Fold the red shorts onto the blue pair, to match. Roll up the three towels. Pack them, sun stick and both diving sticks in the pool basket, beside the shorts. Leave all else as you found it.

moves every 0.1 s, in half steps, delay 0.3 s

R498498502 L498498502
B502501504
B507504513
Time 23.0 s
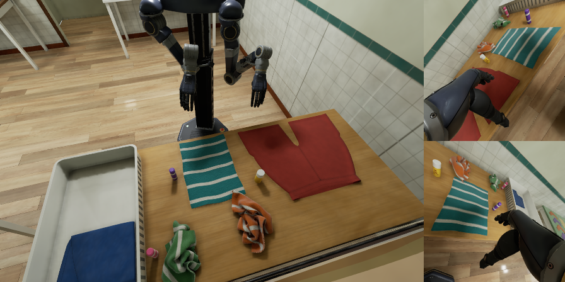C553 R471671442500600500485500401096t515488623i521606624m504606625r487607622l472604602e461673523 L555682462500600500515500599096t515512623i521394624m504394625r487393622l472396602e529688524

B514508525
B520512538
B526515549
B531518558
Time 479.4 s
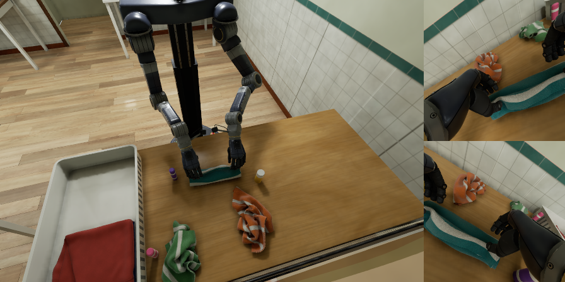C553 R480716362521597487526482405028t515525625i521568625m504568625r487568622l473571609e420684459 L521716373488597478474518595028t515474624i521432625m504431625r488431622l472430609e553670482

R491500533 L491498533e503508522 B517500500
R491500533 L491500533e501508522 B517500500
R491498533 L491500533 B517500500
R491498533 L489498535 B516500500
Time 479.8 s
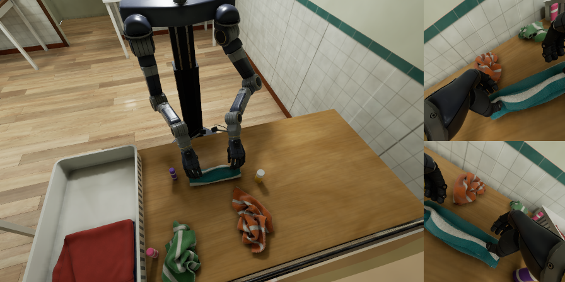C553 R480716362521597487526482405028t515525625i521568625m504568625r487568622l473571609e420686458 L520716373488597478474518595028t515474624i521432625m504431625r488431622l472430609e555673481

R491500533 L491498533 B516500500
R491498533 L491498533 B516500500
R490498531 L490500531 B515500500
R492500528 L492500528 B514500500
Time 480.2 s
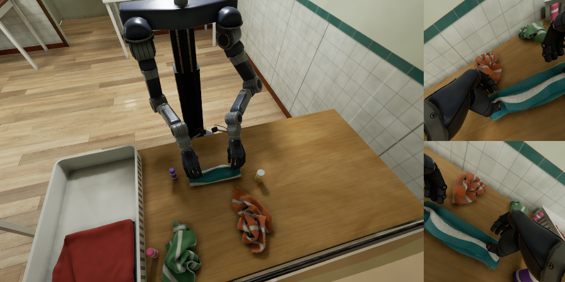C553 R480716362521597487526482405028t515525625i521568625m504568625r487568622l473571609e419687457 L520716373488597478474518595028t515474624i521432625m504431625r488431622l472430609e555676481

R492500528 L492500528 B514500500
R492498528 L492498528 B514500500
R491500526 L493498526e500502518 B513500500
R493500524 L493500524e499502516 B512500500
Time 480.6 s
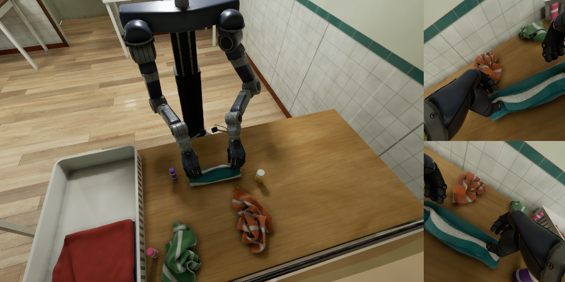C553 R480716362521597487526482405028t515525625i521568625m504568625r487568622l473571609e419688457 L521716373488597478474518595028t515474624i521432625m504431625r488431622l472430609e553679481

R495498524 L493500524 B512500500
R494498522 L493498524 B511500500
R494500520 L494498522 B510500500
R494500520 L494500520 B509500500
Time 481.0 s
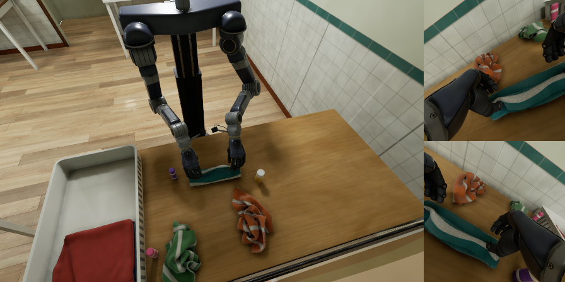C553 R480716362521597487526482405028t515525625i521568625m504568625r487568622l473571609e418688456 L521716373488597478474518595028t515474624i521432625m504431625r488431622l472430609e554680481

R494498518 L494500518 B508500500
R495498515 L495498515 B507500500
R495500513 L497498513 B506500500
R496500511 L496500511 B505500500
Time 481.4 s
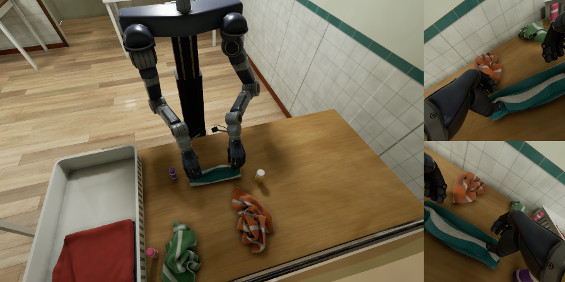C553 R480716362521597487526482405028t515525625i521568625m504568625r487568622l473571609e418688456 L521716373488597478474518595028t515474624i521432625m504431625r488431622l472430609e554681481

R498498509 L496500509 B504500500
R497498507 L497498507 B503500500
hold
R498500502 L499498504
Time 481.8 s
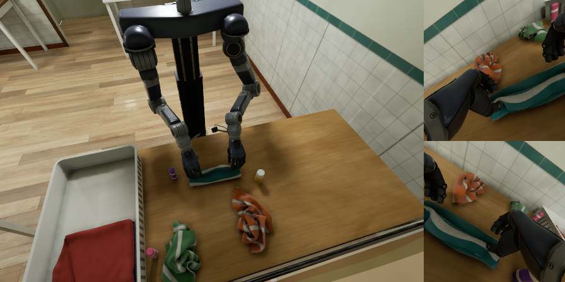C553 R480716362521597487526482405028t515525625i521568625m504568625r487568622l473571609e418688456 L521716373488597478474518595028t515474624i521432625m504431625r488431622l472430609e554681480

hold
hold
hold
hold
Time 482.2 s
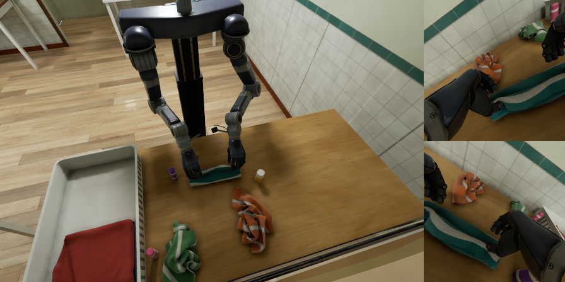C553 R480716362521597487526482405028t515525625i521568625m504568625r487568622l473571609e418688456 L520716373488597478474518595028t515474624i521432625m504431625r488431622l472430609e555681480

R499500504t500494500i500506500m500506500r500506500l500506500 Lt500507500i500493500m500493500r500493500l500492500
R497500507500502500500t500486500i500514500m500514500r500515500l500513500 L498498502500502500500t500516500i500484500m500485500r500485500l500485500
R497498507502502500500t500479500i500521500m500520500r500522500l500518500 L499500504502502500500t500522500i500478500m500481500r500479500l500479499
R499498506t500483500i500517500m500516500l500514499 Li500484500m500484500r500484500
R499500504500502500500m500510500 L500500502500502500500
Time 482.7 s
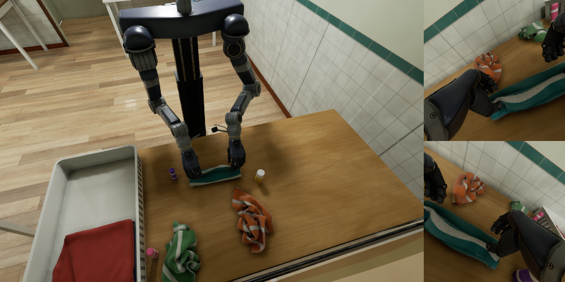C553 R480716362521597488526482405034t515522625i521572625m504571625r487572622l473574609e417687456 L521716373488597478474518595035t515478624i521428625m504427625r488427622l472425609e555681480

R497502507l500503499 L498500502500502502500
R497502507502502500500 L498502502502502502500
R499502506 L498502502502502500500
R499502504 L498502502
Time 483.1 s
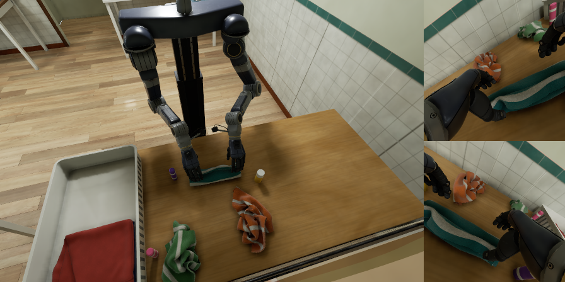C553 R480716363521597488524483404073t515503625i521591625m504590626r487592622l473588609e417687457 L521716373487597479475517595073t515497624i521409626m504409625r488409622l472408608e556680480

R499502504502502502500 L498502502500502500500
R497502505 L500504502502502500500
R499502504 L500504502502502500500
R499504504500502500500 L498504502
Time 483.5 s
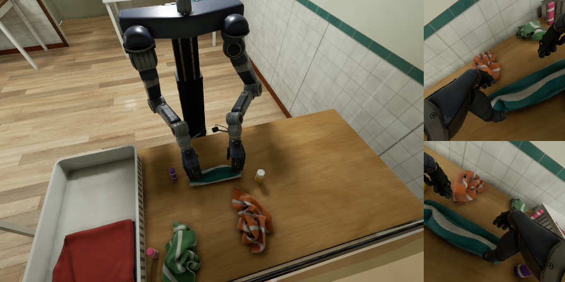C553 R479717364521597489523484404074t515502625i521591625m504591626r487592622l472593608e417687457 L520717374487597481476516596074t515498624i521409626m504408625r488408622l472408608e556680479

R499504504 L499504504
R499504504502502500500 L499504504502502502500
R499506504 L498504502
R498508502 L500506500
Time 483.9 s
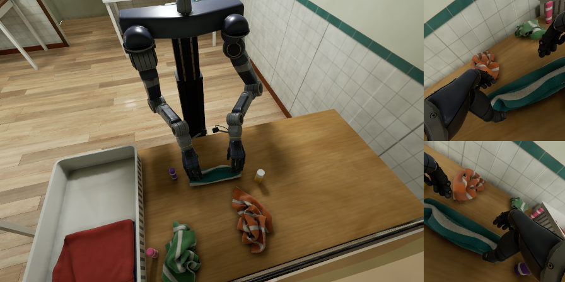C553 R479718365520597490522485404074t515502625i521591625m504591626r487592622l472593608e417687457 L520718374487597482478515596074t515498624i521409626m504408625r488408622l472408608e557680479

R498510502 L498510502
R498514502502500502500 L498514502502502500500
R498518502 L498516502
R500518502502500500500 L500518502
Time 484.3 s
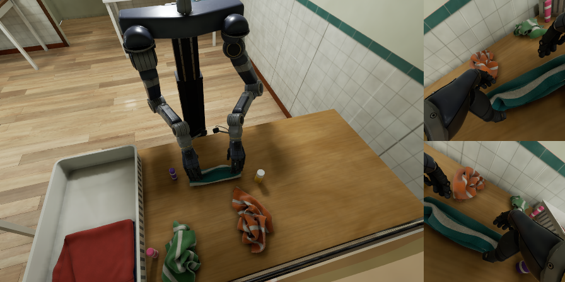C553 R479720365520597490521486403074t515502625i521591625m504591626r487592622l472593608e417687458 L520720374486598483478514597074t515498624i521409626m504408625r488408622l472408608e557679479

R498518502 L498518502
R498516500 L498516502502498500500
R498516502 L498516502
R498514502 L498514502
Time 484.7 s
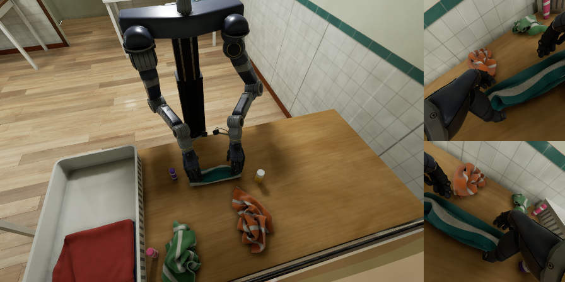C553 R479724365520598492521488403074t515502625i521591625m504591626r487592622l472593608e417687458 L520724374486598484479513597074t515498624i521409626m504408625r488408622l472408608e557680479

R498514502 L500514502
R498514502502500500500 L500514502500500502500
R498512502 L498512502
R500506500 L498508502
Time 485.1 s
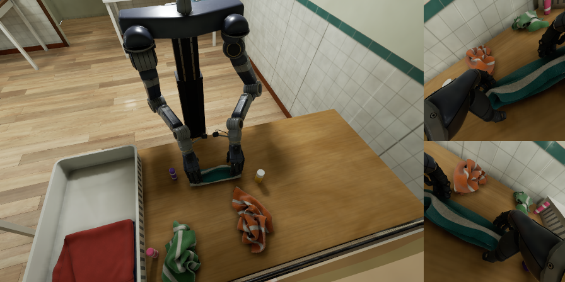C553 R479727365520598492521488403074t515502625i521591625m504591626r487592622l472593608e417687458 L520727374486598485478512597074t515498624i521409626m504408625r488408622l472408608e556680479

L498502502
R498500502
hold
hold
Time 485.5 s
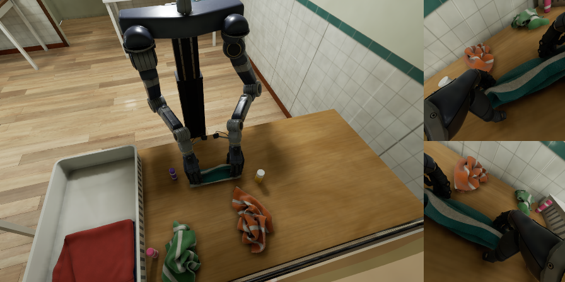C553 R479729365520598493521489403074t515502625i521591625m504591626r487592622l472593608e417687458 L520730374485598485478511597074t515498624i521409626m504409625r488408622l472408608e555680479

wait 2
R500502500m500500499 L500500500
Lm501500501
Rm500501500
hold
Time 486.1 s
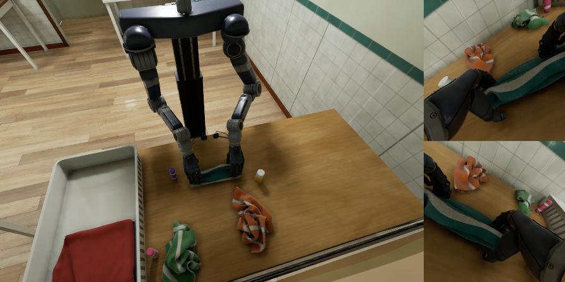C553 R479730365520598493521489403074t515502625i521591625m504591625r487592622l472593608e417687458 L520729374485598485478512597074t515498624i521409626m504409625r488408622l472408608e555680479

hold
R500498500498500502500t500506499i500492500m500491500r500492500l500492501 L498500500t500490500i500508500m499508500r500507500l500509501
R500498498t500509499i500488500m500488500r500488500l500488501 L500500498500502498500t500487500i500511500m499512499r500511500l500512501
R499498496t500510500i500488500m500488500r500488500l500494500 L499500496t500488500i500511500m500512499r500511500l500505500
R499500496t500503500i500499500m500499500r500494500l500497500 L499500496498500500500t501496500i500501500m500501500l500502500
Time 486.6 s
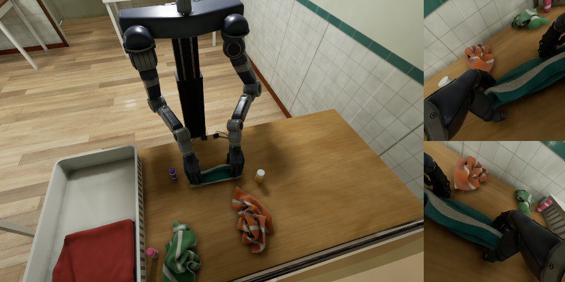C553 R479730365519598492521488403071t515504625i521589625m504590625r487590622l472590609e417687458 L520729374485598485478512597070t515496624i521410626m504411626r488410622l472410609e555680479

R501500496498500498500t501515499i500494500m500497500r500495500l500496500 L499500496t501485498i500507499m500503499r500505500l500503500
R501498496t502526495i500487498m500493499r500496500l500494500 L501500496t502474495i500513498m500507499r500505500l500506500
R501498496502500500500t502530493i500483497m500490498r500496500l500495500 L501498496502500500500t502474494i500515498m500508499r500505500l500505500
R501496494507500503500t501519495i500487497m500490498r500493500l500493500 L501498496506500501500t501487497m500508500r500507500l500506500
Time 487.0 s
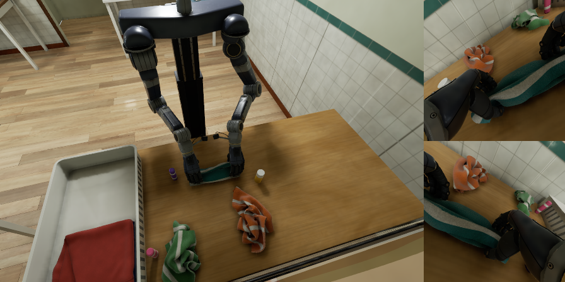C553 R479729364519598491521487403051t515514624i521580626m504581625r487579622l472581609e417687457 L521729373486598484479513597048t515483624i521420625m504420625r488421622l472419609e555680479

R500494492515500505500t500504500i500494500m500493500r500491500l500492500 L503496493515500503500t500499501i500505500m500506500r500508500l500508500
R500494492521500504500t500497502r500492500l500492500 L502492491521500504500t499504502i500502500r500508499l500507500
R501494494515500503500t500496502i500497500r500494500 L499494494515500503500t499505502m500503500r500506499l500506500
Rm500498500r500495500l501495500 Lt499504501r500505500
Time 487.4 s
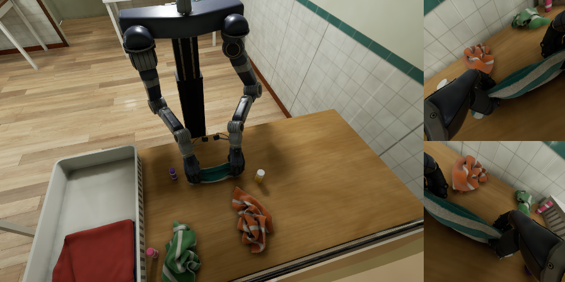C553 R480729363518598497522493403019t516535621i521568624m504570624r487571622l472572609e419688453 L521729372485598490479507598018t517463621i521432624m504429624r488428622l472427609e557680474

Rt500498501i500499500 Lt499504501i500500501
Rt500498501m500499501 Li500499501l501501500
Rr500498500l500499500 Lt500502501l501501500
Rt500499500l500499500 Lt500502501m500500501l500501500
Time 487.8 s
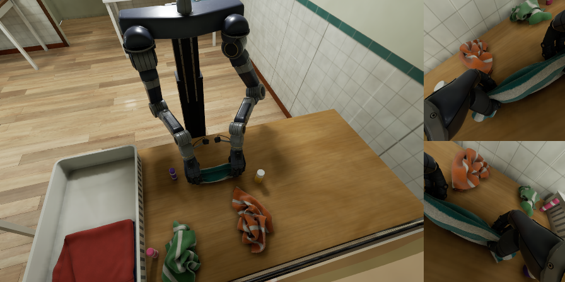C553 R480728362516599504522500402023t515529623i521567625m504567624r487564622l473565609e420688449 L521728371483599497479500598023t516470623i521432625m504432624r488434622l472433609e558678470

Rm500499500r500498499 Lr500502499l500501500
Rr500498499l500499500 Lm500501500l500501500
Rt500502500i500498500 Lt500497500i500501500l500501500
R497500505491500498500t501511497i500494499m500497499 L501498504491500498500t500488497i500506499m500504499l500501500
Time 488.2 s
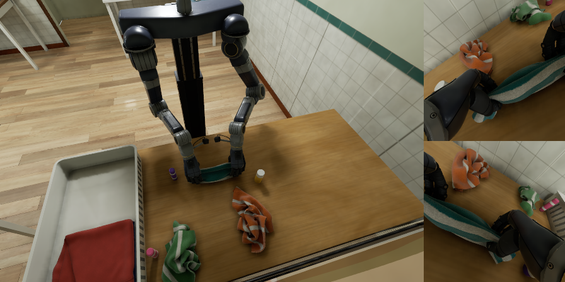C553 R480728362516599504522500402025t515526624i521567625m504566625r487563622l473564609e420688449 L521728371483599496479500598026t515473624i521432625m504432625r488436622l472434609e558678470

R497500507482500494500t502522493i500489497m500494498 L501498506483500498500t502478493i499511497m500506498r500502500l500501500
R498498509480500494500t503529489i499485495m500492497r500498500l500499500 L498496509479500496500t503472488i499516495m500509497l500502500
R497498507478502494500m500493498 L498496509478500494500t503476490r500503500
R497498507478502494500i499486496m500493498r500497500l500498500 L498498509478500494500m500508498
R497498507479500496500m500492498l500498500 L497498507479500496500i500514496l500501500
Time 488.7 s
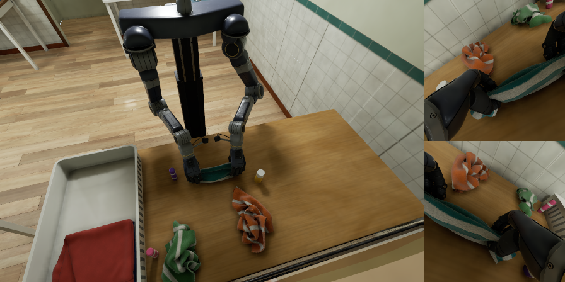C553 R480728362519598496522491403013t515535622i521563624m504564624r487562621l473563609e418688455 L521728371485598488479508597013t516464622i521436624m504435624r488437622l472435609e555681477

R497498507479500496500t504521491i500485495r501496500l500498500 L499498506481500496500i500515496m501508498r500503500l500502500
R498498509478500494500t504522491i499484495m501491497r501496499l500498500 L498500509480498494500t502479491i499516495m501509497
R496500511478500494500t503523491r501496499l500498500 L498500511478498494500t502478491r500504499l500502500e492498530
R496500511478500494500r500496499l500498500 L498500511479500496500i499517495e502496526
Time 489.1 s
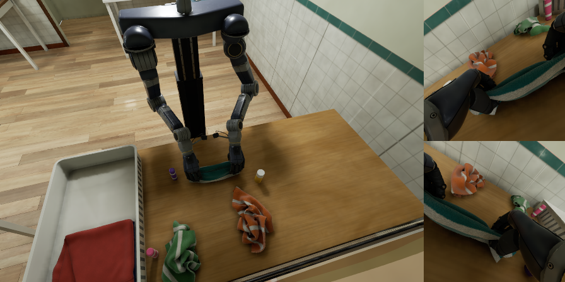C553 R479728363522595480520475405010t515537622i521562625m504563625r487561622l472561609e415687462 L521728372488595472480525595011t516461622i521435625m504436625r488438622l472437609e551682485

R496500509478500494500t503523490i499483494m500491497r500496499l500498500 L498502511479500496500i500517494m500509496e495498526
R496502511479500496500t503523490i500482494m500490497r500496499l500498500 L498502511478500494500t502479490i500518494m500510496r500503499l500501500e489500525
R496502511483502498500r500496499 L498500511483500496500t502479490r500504499e488498521
R498500509487502497500t503524489i499481493 L498500509487500497500e493498514
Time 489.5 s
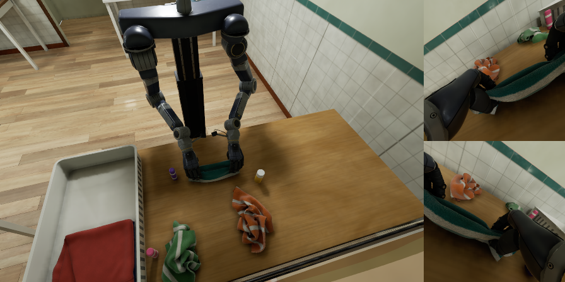C553 R479727364526590464519459411009t515538622i520563626m504562625r487560622l472559609e413685469 L521727373492590457480541589010t516460622i521435626m504436625r487439622l472439609e550682491

R497500507487500497500m501490496r501495499l500499500 L498502509489500496500i499519494e498498509
R497502507489500496500 L498502509489500496500e502498508
R498502509487500497500 L498500509485500497500e509496504
R496502511485500497500m500490496 L498502509483500498500m500511496l501501500e520494498
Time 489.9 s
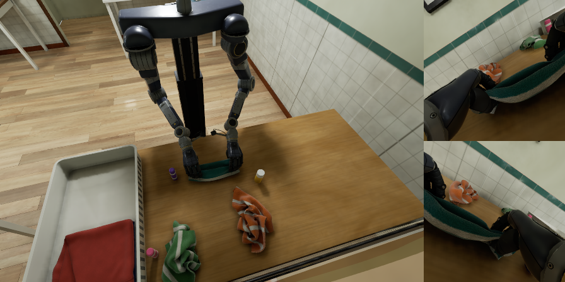C553 R479728366528584453518448417009t515538622i521562626m504561626r487559622l472558609e417683475 L520728375494584446482552583009t517459621i521434626m504436626r487440622l472440609e548681495

R496500511481500496500 L496502511483500498500e530490487
R496502511478500494500i500481493l500499500 L497502513481500496500e537488480
R498502511478500494500 L497502513478500494500t502479491e535490474
R497504513478500494500 L497504515478500494500i499520493e528492469
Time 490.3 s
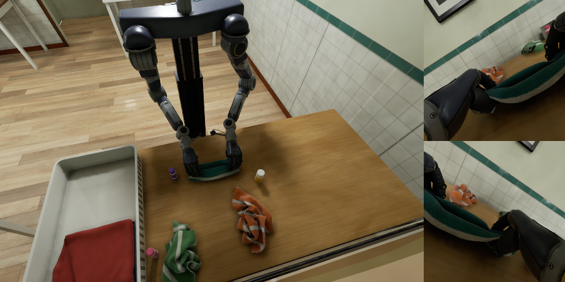C553 R478728367529578445517439422008t515538622i520562626m504561626r487558623l472557609e411683474 L520728376496578437483561577009t517459621i522434626m504436626r487440622l472441609e552680494

R499502513483500496500 L496502511483500498500e517494476
L497500507m501512495r500504499l500501500e507498486
R498500502
hold
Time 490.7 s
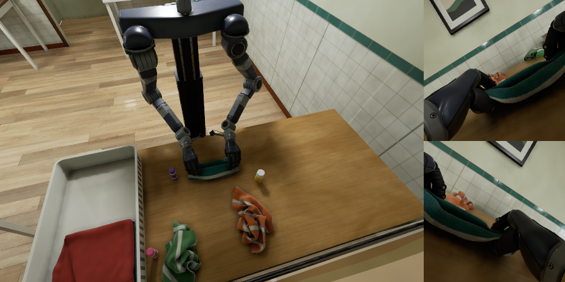C553 R478729369532567434515427433008t516539622i522562626m504561626r487558623l472556609e406683471 L520729378498568426486573567008t517458621i522434626m503436626r487440622l473441609e559678489

L498498500498498500500
hold
hold
hold
